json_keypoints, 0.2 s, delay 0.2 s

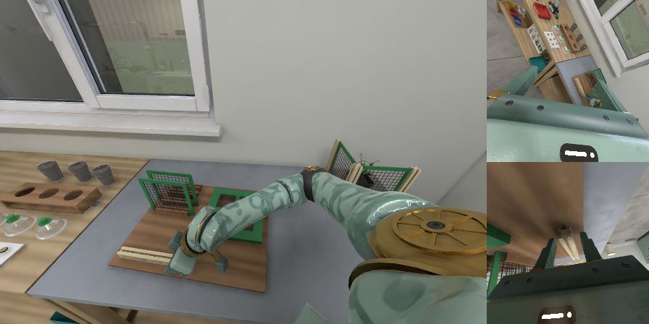R 469 -79 30, 45 37 -81, -63 78 0, 46. L 303 364 425, 84 -22 -50, 1 -91 42, 110. Base. Head -42 35. Camera 168 -59 523, 60 -55 -58, -67 -74 0
{"right": {"points": [414.6, -123.5, 127.4, 490.0, -105.1, 30.1, 448.5, -53.7, 30.1]}, "left": {"points": [201.9, 390.9, 484.2, 303.4, 305.5, 452.1, 301.7, 423.2, 396.9]}, "base": [0.0, 0.0, 0.000], "head": [-0.740, 0.614]}

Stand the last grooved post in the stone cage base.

{"right": {"points": [414.3, -123.4, 127.8, 475.2, -87.0, 30.5, 462.6, -71.5, 30.5]}, "left": {"points": [201.7, 390.9, 484.2, 303.2, 305.4, 452.1, 301.6, 423.1, 396.9]}, "base": [-0.1, -0.2, 0.000]}
